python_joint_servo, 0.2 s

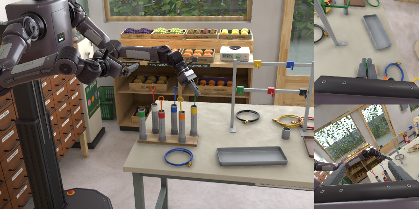R joints 13 67 3 95 -60 54 -110, 505 -280 1329, 27 96 -7, 87 -28 -42, 110. L joints 41 4 -14 53 -31 -46 -148, 751 98 1037, 59 -28 -76, -25 -95 16, 2. Torso joints 920. Base. Camera 908 -1516 1723, -20 89 -42, 98 20 -4
right.servo_j([0.233, 1.175, 0.050, 1.653, -1.044, 0.950, -1.927])
right.gripper.move(0.110)
left.servo_j([0.722, 0.076, -0.244, 0.922, -0.545, -0.811, -2.576])
left.gripper.move(0.002)
torso.move(0.920)
base.move(0.000, 0.000, 0.000)

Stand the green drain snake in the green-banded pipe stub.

right.servo_j([0.230, 1.175, 0.052, 1.653, -1.044, 0.950, -1.927])
left.servo_j([0.720, 0.080, -0.247, 1.008, -0.570, -0.887, -2.532])
left.gripper.move(0.000)
